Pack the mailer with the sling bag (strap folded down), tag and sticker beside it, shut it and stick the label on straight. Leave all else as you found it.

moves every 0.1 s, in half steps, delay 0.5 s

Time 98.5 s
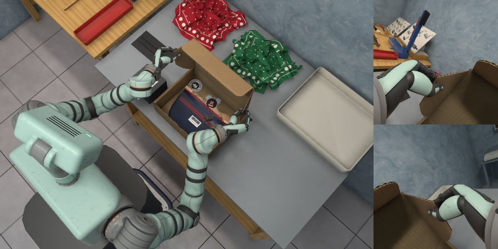C571 R541778358538527589592500461000t513533604i517542604m503543603e491815273 L485778415590527535536499407000t513467604i517458605m503457603e395812377

R464568476481492510500e485510449 L475566465490506520500e459516474
R469568480481492510500e481510454 L479568471492508516500
R477556487486494508500 L484556479493506512500t503468480i497526485m502510494
R484540496492494505500t501526487i498480490m500489494 L492538486495506509500t502474486i498520489m502508495
R491520501t500509497i499493497m500496498 L498520493495506507500t500491497i499507498m501502499
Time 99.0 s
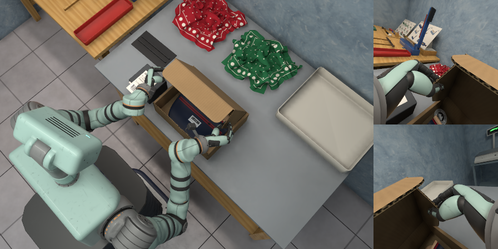C571 R527790348537541583591499459000t514534603i517544605m502543605e480821268 L475790401584541535538500407000t515467603i518457605m502457605e391819366

R495508502t500499500i500501500m500501500 Lt500501500i499500500m500499500
Ri500501500m500502500 Lt500501500i499499500m499498500
Rt500499500i500502500m500503500 Lt500502500i500499499m499498500
Rt500498500i500501500m500503500 Lt500502500i500499499m500497500
R497498503499498502500t500494500i500506499m501508500 Lt499506500i500494499m500493500
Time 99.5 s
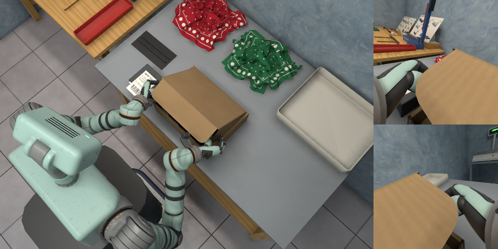C571 R521804343534551579592499461000t515533604i518544606m504543605e475823257 L470804395580551531536500407000t515467603i518456606m502457604e381822360

Rt499491500i500510498m500510500 Lt498508500i500490499m501490500
Rt498494500i500510498m500508500 Lt498506501i500490499
Li500495500
Rt499499500i500501500m499501500 Li500500501m501498501
Ri500498501
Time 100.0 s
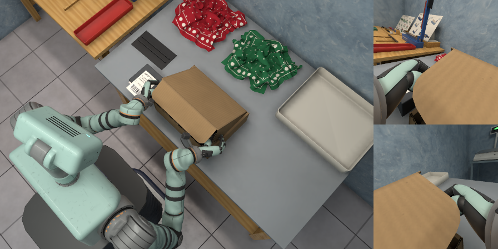C571 R521805343532552579593500463004t515531604i518548606m504547605e475823256 L470805395580553529535500406005t515470604i517452606m502454605e381822360

hold
hold
hold
R489496483 L483496489
R482492468501498498500t499496500i500503500m500504500 L467494485t500496500i500505500m500503500
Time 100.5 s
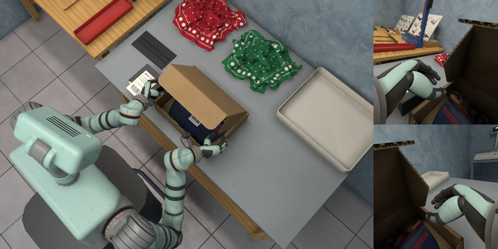C571 R521805344531553579593500463020t513524604i518558604m504555605e475823256 L470805395580553529534499406020t513477605i517443606m503445605e381822360

R487484456500494494500t499490500i500509500m500510500e507496449 L455492494501508498500t500494500i500507500m500506500
R496478454501488487500t500485500i500514500m500515500e528486432 L452494507500518500500i500507500
R515472467501480481500i500512500 L464500533500528500500t499494500i500508500m500506500e421476568
R533468480502474477500 L481502555500534500500t499495500i500508500m500506500e417456595
R540466485503474475500 L493502564500536500500t500495500i500507499m500506500
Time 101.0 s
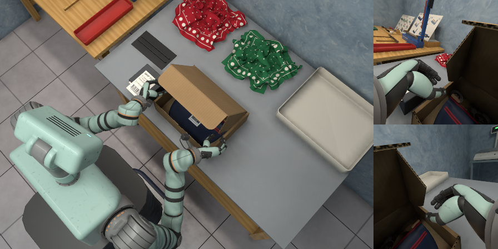C571 R519805341531553579593500463019t513524604i518556605m503555605e474823255 L468805394580553529534499406020t513477605i517445606m503444606e379823359

R540464485501474475500 L502504563501538503500t500494500m500506500
R535462488502474473500 L518506560501538503500t501495498i500505498m500502499
R530458490502474473500 L532508561501536503500t502482493i499511495m501506497
R526456495498476471500 L545514562502536505500t502484494i499509496e508428580
R521454502496478471500 L554516561504536506500t502486495i499507497e528426577
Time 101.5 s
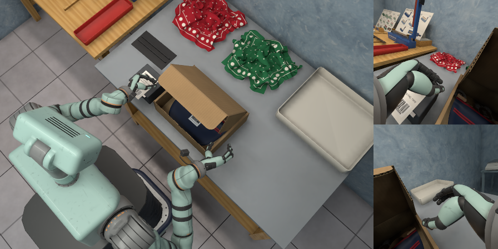C571 R523798333525547585597485480049t513509604i518570605m503570605e484818237 L459805401584553509511499401002t512469605i518455606m503453606e361818372

R514450509496478471500 L558516561502536505500t502496499i501500500m499500500
R508446514494480470500e546438492 L559516559502536507500m499500500
R503448514492484471500 L556516556502536507500t501497499
R498450516493484474500 L551514552502534505500m500501500
R495454518495486474500 L543510551505526504500e578422536
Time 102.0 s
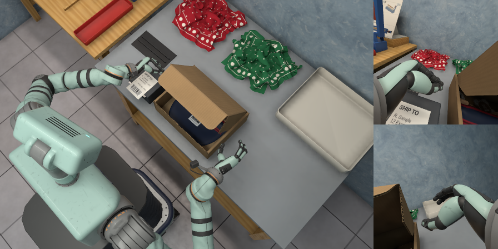C571 R532787331516543589591460503050t513508604i518570605m503571605e501800221 L468809417580556481476501403000t511464604i517460605m504458604e353799395

R494460515493490478500 L539506549507520505500i499502499e572480508
R492462514494490481500 L540506541505520504500e573528487
R491460518495490479500 L546514526501520503500
R486452525490488475500 L564530505501516503500
R478448535487486472500 L574540485501510503500
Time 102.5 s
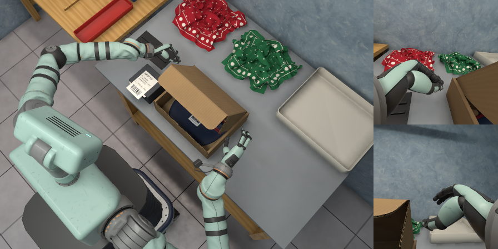C571 R533774336512545588575438522050t513508604i518570605m503571605e513784219 L483815432567560456445500416000t512464604i519458606m503458605e369775412

R464452544485484471500 L563532470i500503499
R448460553480486473500e540446564 L544520463502500501500
R432472562478490479500e538460587 L528508466
R419486567476494484500e532484608 L516502474502500501500
R414498570476496491500e523496626
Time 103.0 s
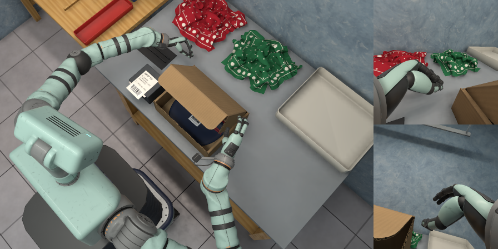C571 R530763342514549586557425534050t513508604i518570605m503571605e520773223 L497821439557563447431500427000t512464604i518457605m503458605e392779409

R411502571475496493500e511498635 L500498496
R412502569475496493500e499496639
R410502567475498493500e487492636
R414504563478498491500e471488632
R423500556479498492500e466484611
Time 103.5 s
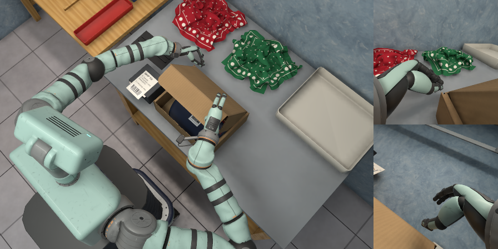C571 R514757358517562576537424553050t513508604i518570605m503571605e530762244 L507825431555564446431500428000t512464604i519458605m503458605e404781403

R444500541484500496500e470486579
R466498521493500497500
R487498506
hold
hold
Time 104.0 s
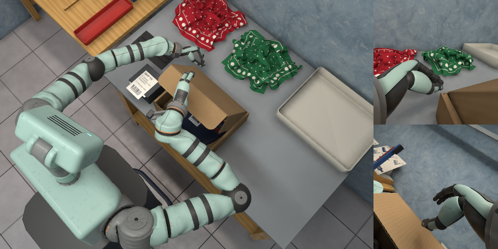C571 R491759377521577561531436570050t513508604i518570605m503571605e528761282 L508825432555564447431500428000t512464604i519458605m503458605e404782403

R499496497
hold
Li499503499
hold
L498494495
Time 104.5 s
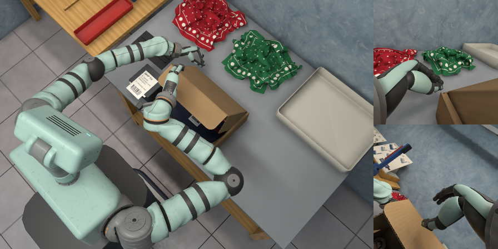C571 R485760382523579556529439574050t513508604i518570605m503571605e523759293 L507825432555564447431500428000t512464604i519458605m503458605e404781403

hold
hold
R497510497495500502500 L496496494
R498522495490498505500 L493496491
R499530497488498504500 L491498490
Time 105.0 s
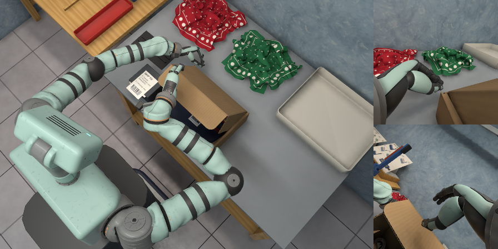C571 R485760382523579556529439574050t513508604i518570605m503571605e523759293 L507825432556564447431500428000t512464604i518457606m503458605e404781403

R502536501488500504500 L491498490
R506536507485500507500 L494496493500498500500
R510532512482500508500
R515528516485500505500t499500501
R519526518490500503500
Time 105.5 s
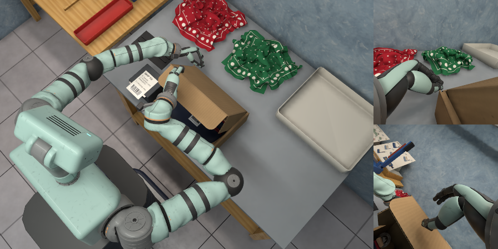C571 R485763382520583552530444577050t513508604i518570605m503571605e523759293 L507825431556564447431500428000t512464604i518457606m503458605e403782404

R518522515
R515518512
R509510505503500499500i500499500
Rt500508500i500495500m500498500
Rt500514499i500491500m500496500
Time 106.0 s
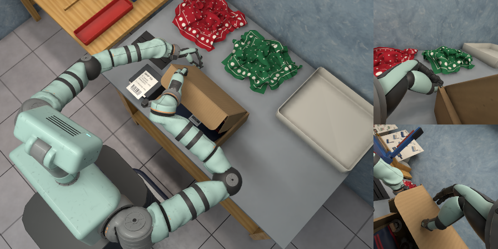C571 R487773385516590540533457584052t513507604i518571605m503571605e523761294 L506825430556564447431500427000t512464604i518457606m503458605e401782405

Rt500516498i500490499m500494499
Rt500512499i500493500m500497500
Ri500492499m500496500 L500496496
Rt499504499i500494499
Rt499503500i500495500
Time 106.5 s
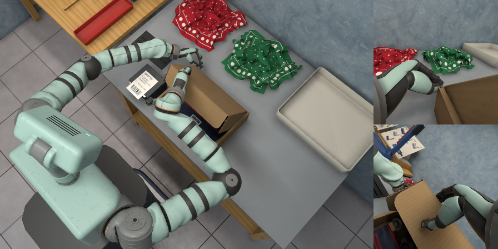C571 R490777387516590540533457584049t513508605i518569605m503570605e522763294 L506825430556564447431500427000t512464604i518457606m503458605e401782405

R496504494505500498500t499502500i500496500
R490512488512500496500t499501500i500497500m500501500
R483526477520500493500t499500500e500540477
R476540467528500489500i500498500e498558467
R473550464533500487500e491574462
R471556463535500486500t499500500e486578458
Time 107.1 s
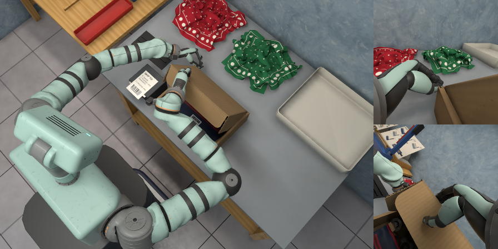C571 R490777387516590540533457584039t514514604i518567605m503564605e522763294 L506825430556564447431500427000t512464604i518457605m503458605e401782405

R472560466535500486500t499500500i500498500e480572456
R475562469537498486500e478564457
R479564471535498486500t499500500e478556462
R482564474533500487500e475550469
R484554481523500491500t499499500i499500500m500502501
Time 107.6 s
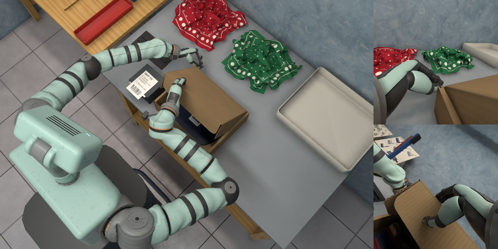C571 R485785382523579557529439573040t514513605i518567605m503565605e521776287 L506825430556564447431500427000t511464604i518457606m503458605e401782405

R485544484510498495500t499495500i500505500m500507501
R487528489495498502500t499492500i500509500m500510500
R489512494477500510500t499491500i500508500m500509500
R489504496467500513500t499492500i500506500
R485504494465500512500t499496500m500503500e505490515
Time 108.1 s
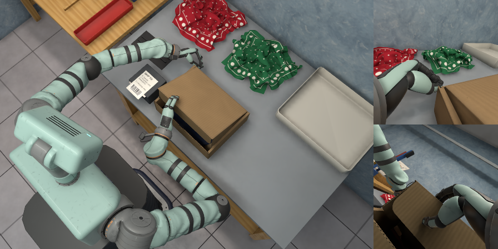C571 R479801374531553579520415549042t514512605i518567606m503565605e515793277 L506825430556564447431500427000t512464604i518457606m503458605e401782405

R486510492467500513500t500499500 Lt501497499
R486518492470500512500i500499500
R486534491478500507500t500501500i501498500
R490548492i501497500m501498500
R494548493i501496500e496508494
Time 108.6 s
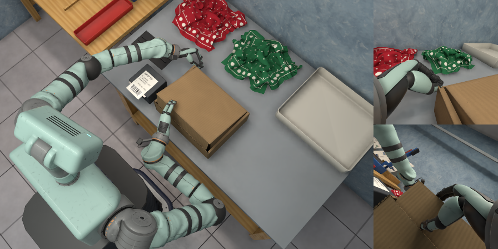C571 R476809372528563573523422558062t513503605i517578605m503577606e513797275 L506825430556564447431500427000t512464604i518457606m503458605e401782405

R496538494m501497500
R497522497
Ri500497500
Rm500497499 Li500502499
hold
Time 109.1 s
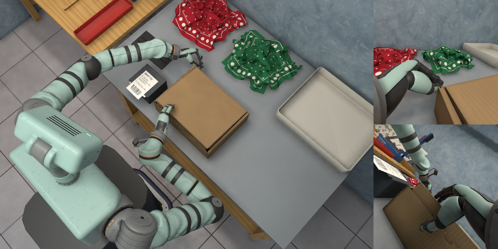C571 R473818369523579557529439574065t513501605i518579605m503579605e511798276 L506825430556564447431500427000t512464604i518457606m503458605e401782405

Rt500501500m500499500 L498496499
R507488498t500504500m500501500 L491492507t501501499i500498500m500497500
R515474499i499499500 L482486519t500511500i500489501m500490500
R529452498501500503500t500504500m500501500 L464480538503500499500t500519500i501483501m500485500
R544432497500500504500t500504500e542454490 L444472551505498498500t500519500i500482500m500483500
R557434492503502514500t500504500e547446477 L428462543511492493500t500513500m500487500
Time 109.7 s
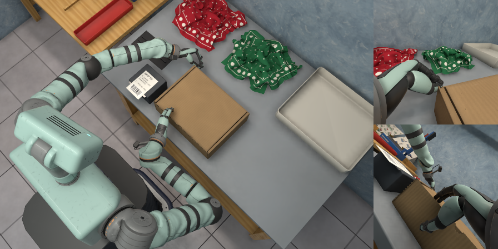C571 R472823369523579557529439574063t513502605i518576605m504577605e510799276 L506825430556564447431500427000t512464604i518457605m503458605e401782405

R565452486506504524500t500504500e543450454 L419458527518486487500
R565470480508504531500t500504500e536458445 L416456513523484483500t501502500e388472526
R560482478507504533500t500504500e528466442 L418458503524484481500i499500500e398456521
R550488481506504528500t500504500e518474451 L430466493519488484500e416484502
R542492484506504524500t500504500e510478461 L447468488516492487500e431536478
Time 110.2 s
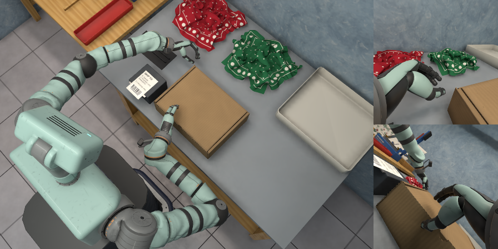C571 R479814369521579557530439574058t513506605i517575605m504578605e516793274 L498822438557564449432502427022t512479604i519443606m503445605e395781407

R537494486505504521500e508484467 L452472490513492488500e441560465
R540492485506504524500t500503500e507482464 L448472491518490487500e442568455
R548492480506504528500t500503500e507476458 L437470487525486486500e439578440
R555490478508506531500t500503500e506474455 L429468477527484487500
R557490479507506533500t500503500 L431472467530484490500
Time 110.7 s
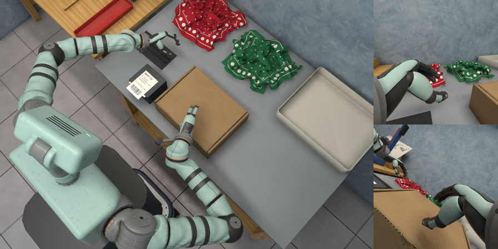C571 R495806365502579561548446569053t513511605i517575605m504578605e525782260 L477811444571564471445526421035t513485604i518437606m503437605e366773413

R557492481507504533500t500503500 L439480458532484495500
R556492483507504533500 L446486445532484499500
R552496494501504532500t500503500 L454492435532484501500
R543500510494502534500t500503500 L459496429532486506500
R535502526488500532500 L465500424531486508500
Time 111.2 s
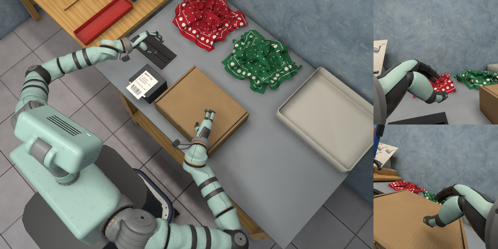C571 R507804361485574566564456564048t513516605i517575605m504578605e527776248 L461804442580559492457547423035t513485604i518438606m503437605e348793398

R527504540483498528500t500503500 L466502421531486510500
R519504539484496520500t499503500 L466502421531486510500
R512500526487498512500 L466502421531488510500
R506498513491500507500t500503500 L467502419531488510500
R501496503t500503500 L467502419531486510500
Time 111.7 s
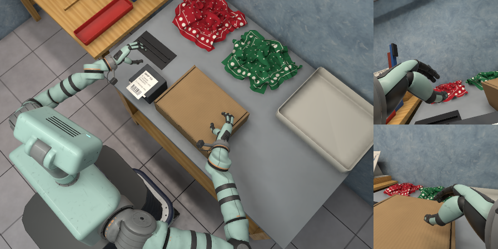C571 R521804359464564568576479561045t513519605i517575605m504578605e529768243 L446800427578558522467569436035t513485604i518438606m503437605e340811372

Rt500503500 L465516423527488508500
L464538433519492507500
Rt500502500 L468546449511496504500
Rt500503500 L475540469
Rt500503500 L486526486
